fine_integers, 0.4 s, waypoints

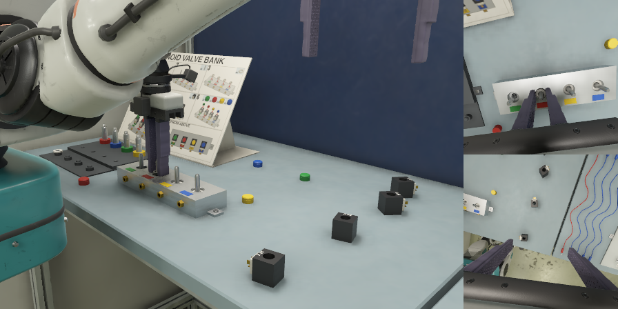R 360 -420 309, 0 0 -100, 0 -100 0, 128. L 452 48 37, 0 0 -100, -15 -99 0, 23. Base. Camera -188 -635 339, 77 58 -28, 60 -80 1
35987,-41979,30860,-31402,20,17,12800,45217,4786,3713,-31299,2389,24,2318,0,0,0

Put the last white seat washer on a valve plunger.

35988,-41979,30861,-31404,19,17,12800,45225,4793,3733,-31333,2367,14,3318,-1,0,4
